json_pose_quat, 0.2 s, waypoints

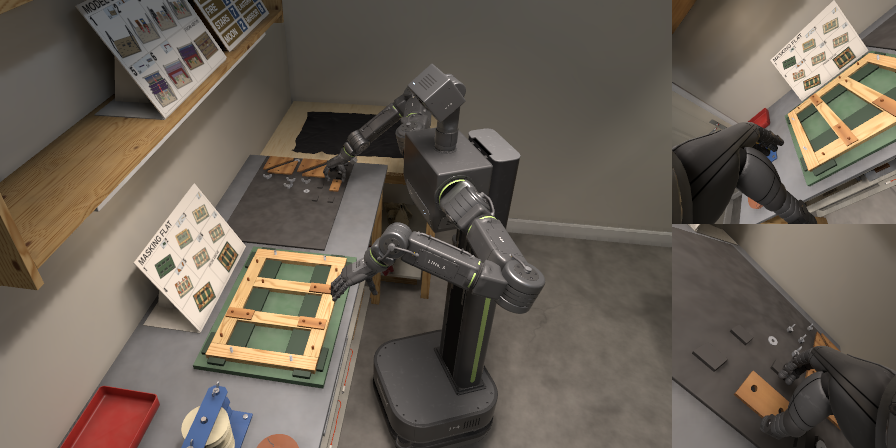R 255 -568 52, -1 0 -100, 90 -43 -1, 48, tips 13 9 105, 20 69 106, 5 70 106, -8 34 55, -18 32 50. L 421 330 284, 0 0 -100, -96 26 0, 81, tips 13 10 103, 18 -89 104, 3 -90 105, -11 -90 102, -24 -88 86. Base. Camera 677 1287 1243, -18 -78 -60, -97 24 -3
{"right": {"position": [0.255, -0.568, 0.052], "rotation": [0.001, -0.845, -0.535, 0.003], "gripper": 0.048, "thumb": [0.013, 0.009, 0.105], "index": [0.020, 0.069, 0.106], "middle": [0.005, 0.070, 0.106], "ring": [-0.008, 0.034, 0.055], "little": [-0.018, 0.032, 0.050]}, "left": {"position": [0.421, 0.330, 0.284], "rotation": [0.000, -0.607, 0.795, 0.001], "gripper": 0.081, "thumb": [0.013, 0.010, 0.103], "index": [0.018, -0.089, 0.104], "middle": [0.003, -0.090, 0.105], "ring": [-0.011, -0.090, 0.102], "little": [-0.024, -0.088, 0.086]}, "base": [0.000, 0.000, 0.000]}

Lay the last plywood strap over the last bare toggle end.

{"right": {"position": [0.256, -0.568, 0.037], "rotation": [0.000, -0.847, -0.532, -0.003], "middle": [0.005, 0.069, 0.106], "ring": [-0.009, 0.034, 0.055]}, "left": {"position": [0.421, 0.331, 0.284]}}
